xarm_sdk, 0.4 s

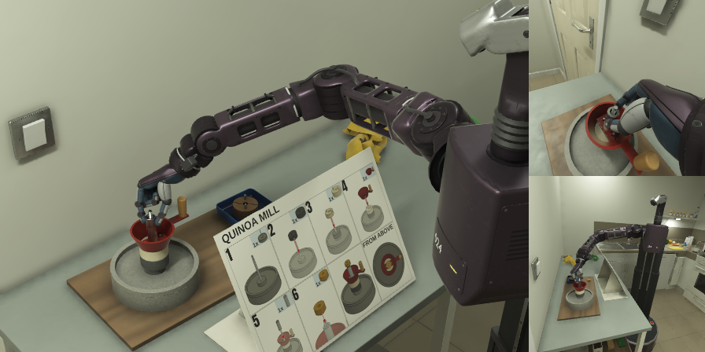R 537 -440 175, 19 39 -90, 88 -47 -2, 8, tips 13 25 104, 13 54 106, 5 38 53, -9 36 47, -18 35 43. Base. Camera 577 884 1175, -16 -81 -57, -98 19 1
arm.set_servo_cartesian([536.7, -440.3, 174.8, -178.7, -25.9, 61.6])
arm.set_gripper_position(87)
arm.move_thumb(13.4, 24.9, 104.4)
arm.move_index(13.4, 53.7, 105.9)
arm.move_middle(5.3, 37.7, 52.7)
arm.move_ring(-8.7, 35.7, 47.0)
arm.move_little(-18.4, 35.1, 42.7)
base.move(0.0, 0.0, 0.0)

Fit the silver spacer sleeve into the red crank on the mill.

arm.set_servo_cartesian([532.6, -447.1, 190.2, -179.2, -25.7, 62.8])
arm.set_gripper_position(252)
arm.move_thumb(13.5, 14.1, 104.5)
arm.move_index(13.5, 64.5, 105.8)
arm.move_middle(5.3, 36.7, 58.7)
arm.move_ring(-8.7, 32.7, 50.0)
arm.move_little(-17.3, 33.1, 45.7)
base.move(-0.1, 0.1, 0.0)
